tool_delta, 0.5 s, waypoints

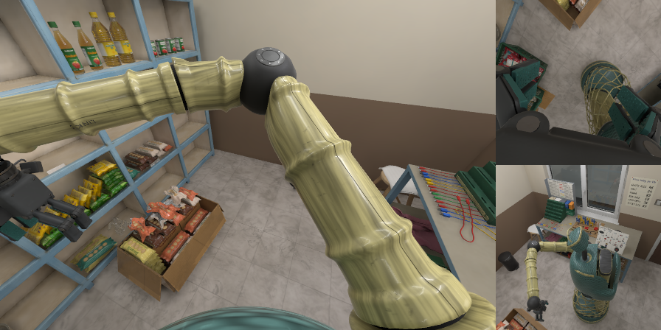R -423 364 218, 0 100 0, 100 0 -2, 112. Base. Camera 772, 0 63 77, 100 0 0

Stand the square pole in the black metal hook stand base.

R499500500500500500500 B510500487
